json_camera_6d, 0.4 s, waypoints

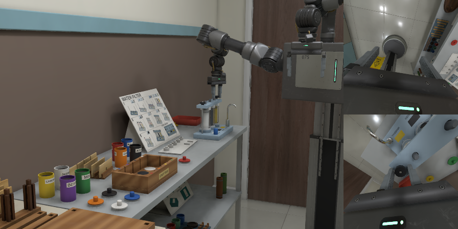R 270 -110 2524, 1 99 17, -82 10 -56, 36. L 512 -156 1601, 0 99 17, -90 -7 44, 110. Base. Camera 528, 0 -99 -17
{"right": {"position": [0.270, -0.110, 2.524], "rotation": [0.567, 0.137, -0.812, -0.823, 0.103, -0.558], "gripper": 0.036}, "left": {"position": [0.512, -0.156, 1.601], "rotation": [-0.445, 0.153, -0.883, -0.896, -0.070, 0.439], "gripper": 0.110}, "base": [0.000, 0.000, 0.000]}

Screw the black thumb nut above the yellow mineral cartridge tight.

{"right": {"position": [0.271, -0.111, 2.524], "rotation": [0.998, 0.007, -0.070, -0.070, 0.175, -0.982], "gripper": 0.036}, "left": {"position": [0.512, -0.156, 1.601], "rotation": [-0.445, 0.152, -0.883, -0.896, -0.071, 0.439], "gripper": 0.110}, "base": [0.000, 0.000, 0.000]}
